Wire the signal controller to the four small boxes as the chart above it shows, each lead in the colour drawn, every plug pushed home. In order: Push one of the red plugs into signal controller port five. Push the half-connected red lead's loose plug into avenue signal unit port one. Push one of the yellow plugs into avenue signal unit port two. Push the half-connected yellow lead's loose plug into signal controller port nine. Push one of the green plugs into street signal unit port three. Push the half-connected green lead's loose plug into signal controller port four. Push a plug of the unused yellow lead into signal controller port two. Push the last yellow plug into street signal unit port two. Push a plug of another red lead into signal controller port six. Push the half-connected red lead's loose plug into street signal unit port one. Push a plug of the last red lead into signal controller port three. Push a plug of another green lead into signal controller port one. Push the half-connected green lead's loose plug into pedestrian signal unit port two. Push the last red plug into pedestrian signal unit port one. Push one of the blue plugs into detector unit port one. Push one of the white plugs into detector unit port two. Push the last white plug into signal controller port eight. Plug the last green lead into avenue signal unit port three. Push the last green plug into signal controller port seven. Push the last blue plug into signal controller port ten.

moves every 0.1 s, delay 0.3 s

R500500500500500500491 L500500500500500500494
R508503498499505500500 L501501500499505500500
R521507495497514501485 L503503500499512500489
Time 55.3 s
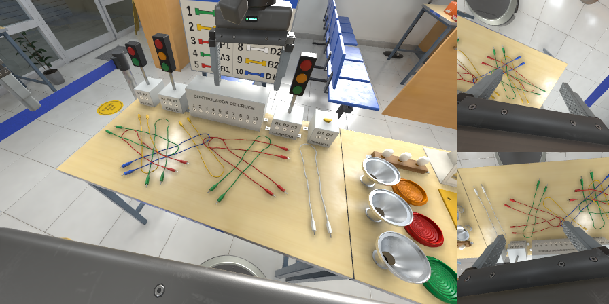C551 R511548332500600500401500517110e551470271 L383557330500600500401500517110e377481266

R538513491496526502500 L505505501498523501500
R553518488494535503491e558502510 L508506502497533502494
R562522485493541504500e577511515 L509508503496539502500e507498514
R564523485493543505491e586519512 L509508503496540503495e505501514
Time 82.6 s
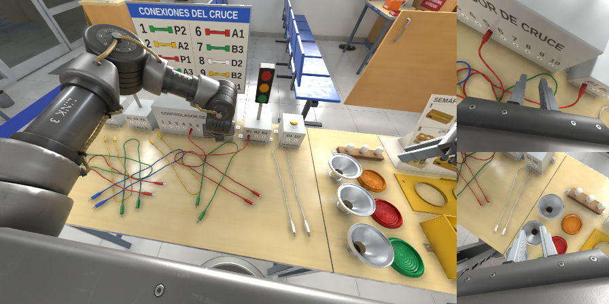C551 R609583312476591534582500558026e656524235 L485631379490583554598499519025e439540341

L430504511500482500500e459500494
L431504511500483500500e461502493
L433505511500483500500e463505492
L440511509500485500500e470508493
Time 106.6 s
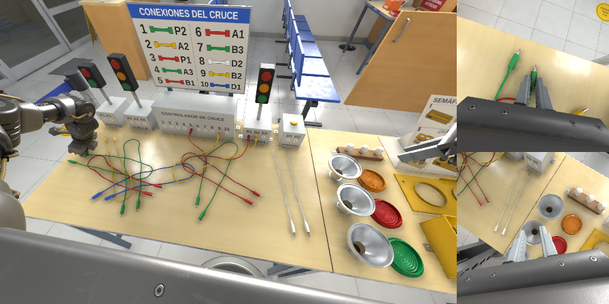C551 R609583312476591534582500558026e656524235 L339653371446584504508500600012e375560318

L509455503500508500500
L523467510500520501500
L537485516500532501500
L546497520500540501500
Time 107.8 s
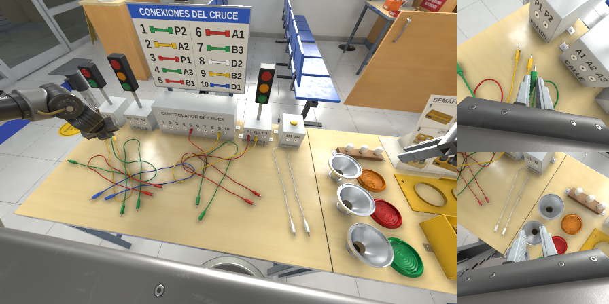C551 R609583312476591534582500558026e656524235 L378634386479583553593501536012e361548303

L536516525501527499500
L522520523501515500500
L510517517500506500500
L502510508
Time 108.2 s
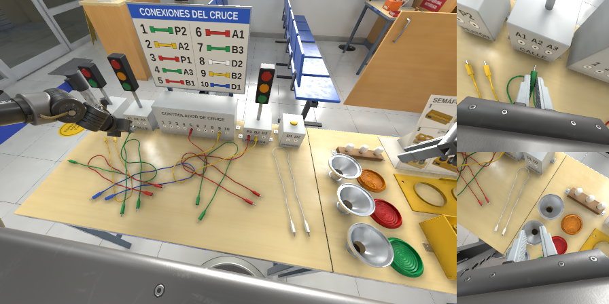C551 R609583312476591535582500558026e656524235 L396637394507582557599500487012e363551307

hold
L499500500
hold
hold
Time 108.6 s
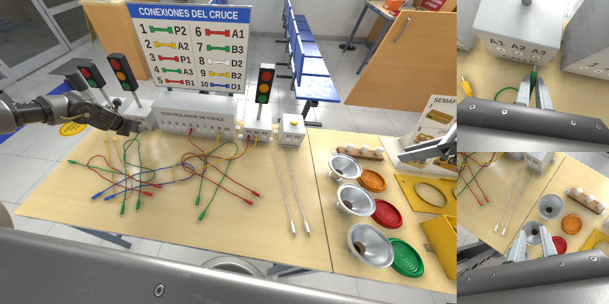C551 R609583312476591534582500558026e656524235 L399642398510582556598500482012e367553310

hold
L501500505
L501500510500501500500
L502500511
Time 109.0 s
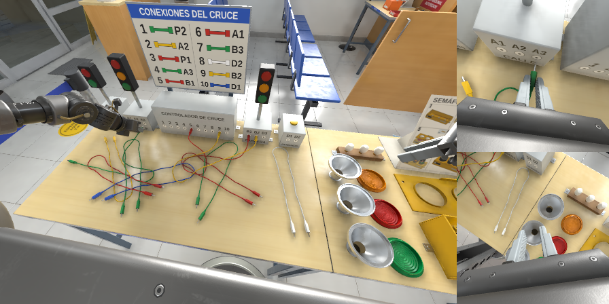C551 R609583312476591534582500558026e656524235 L398642398510582556598500482012e367553310

L502500510
L502500510
L501500511
L502500514
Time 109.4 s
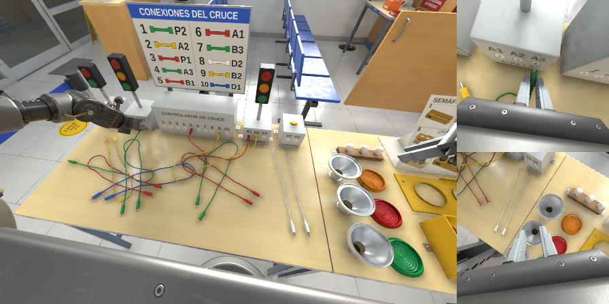C551 R609583312476591534582500558026e656524235 L399642402511582556598500481012e369553313

L502500515
hold
L502499512
R500501502 L503499512
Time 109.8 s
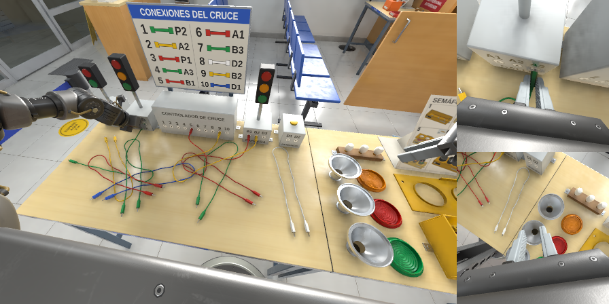C551 R609583313476591535582500558026e656524236 L399642405511583555598500481012e372554317

hold
hold
L503499513
L503499514
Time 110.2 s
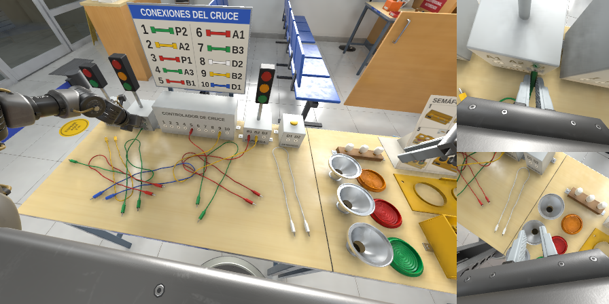C551 R609583312476591535582500558026e656524236 L400642406510583554598500481012e373554318

hold
hold
R500501503 L502500510
hold
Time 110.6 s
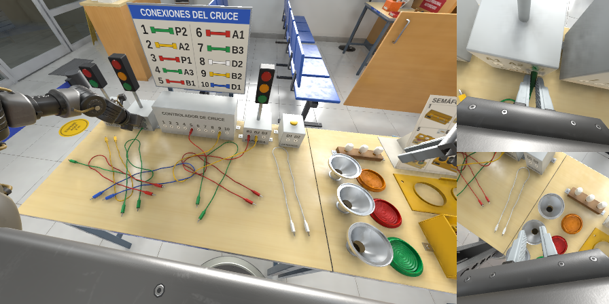C551 R609583312476591535582500558026e656524236 L400642406510583554598500481012e373554318

hold
L502499504
L501499499
L501499498
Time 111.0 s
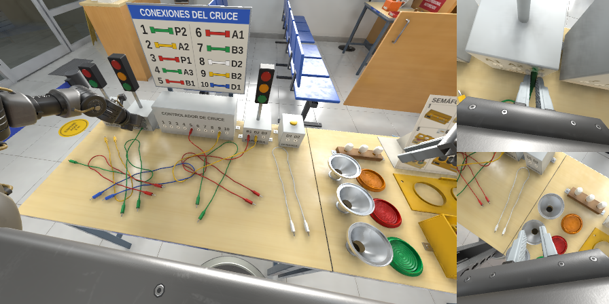C551 R609583313476591535582500558026e656524236 L399642407510583554598500481012e373554318

hold
R500499500 L501499498
hold
L501499498
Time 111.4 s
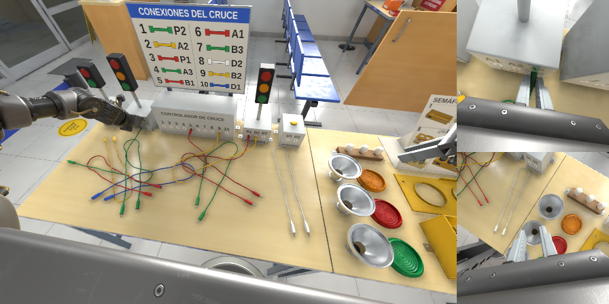C551 R609583312476591534582500558026e656524235 L399642405510582556598500482012e371554315

R500500499 L500499498500500499513
hold
L500499498
hold
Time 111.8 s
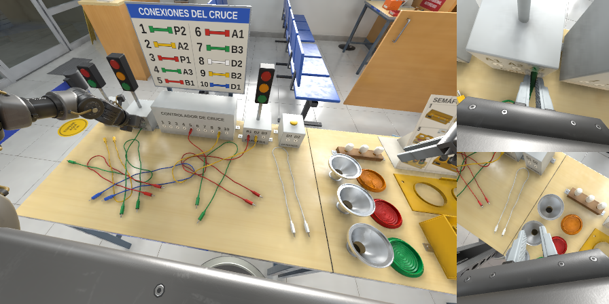C551 R609583313476591534582500558026e656524235 L399642405510582556598500482012e371554315

R500500500 L501500501500501500500e502497503
hold
L501499500
R501500499
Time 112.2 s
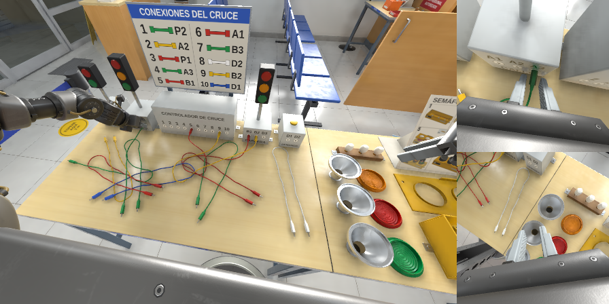C551 R609583313476591534582500558026e656524235 L399642405511582556598500481025e371553315

hold
L500498499
L499489496
L497477489500499500500
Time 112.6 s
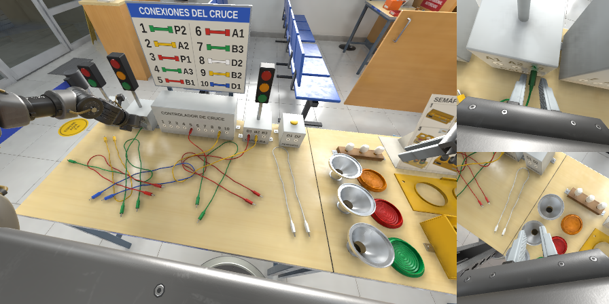C551 R609582312476591535582500558026e656524235 L400641405511582556598500481025e371553315

L491470473500496500500
L483471458500491500500
R499499499 L467483455499479500500
L452496460499467500500
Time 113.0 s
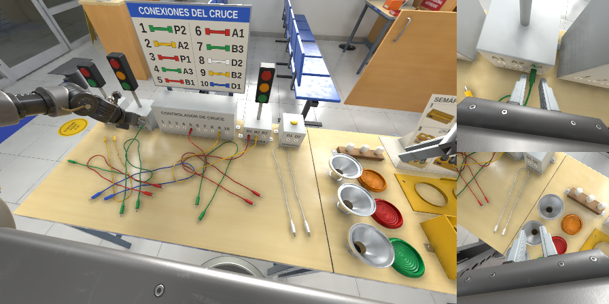C551 R609583312476591534582500558026e656524235 L398633400510582556599500483025e366549310

L444505464498459500500e489500482
L443507465498457500500e494499491
L443507464499457500500e497497495
L444507463499458500500e499499498
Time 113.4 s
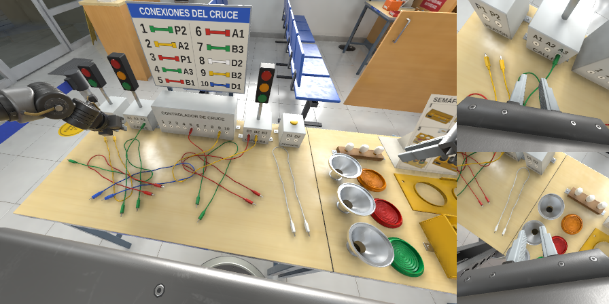C551 R609582312476591535582500558026e656524235 L381630384488582555598499522025e357548298

L444506462499457500500
L445508461498457500500
L452514465499462500500
L460520471499468500500
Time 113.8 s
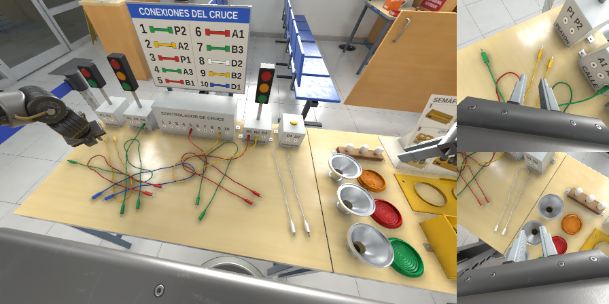C551 R609583312476591535582500558026e656524235 L358632369461583538569499573025e356548296

L476522482499480501500
L490519492
L498512498
hold
